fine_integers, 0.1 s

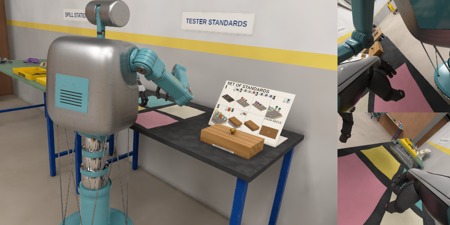R 523 -134 116, 0 0 -100, 30 95 0, 49, tips 15 15 125, 21 79 126, 4 80 126. L 321 -71 113, 0 0 -100, 30 95 1, 50, tips 15 -14 124, 21 -79 125, 4 -79 126. Base. Camera -1022 -796 548, 89 35 -30, 39 -92 8
52266,-13448,11585,4744,31016,49,4938,1485,1485,12476,2124,7896,12578,405,7950,12553,32058,-7087,11319,4706,31019,84,4974,1471,-1431,12429,2097,-7892,12531,428,-7918,12567,0,0,0

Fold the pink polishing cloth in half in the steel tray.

52275,-13442,11397,4744,31038,42,4965,1498,1461,12476,2120,7908,12577,409,7956,12549,32099,-7100,11191,4704,31037,87,4986,1479,-1418,12430,2094,-7899,12528,431,-7904,12567,-1,-2,0
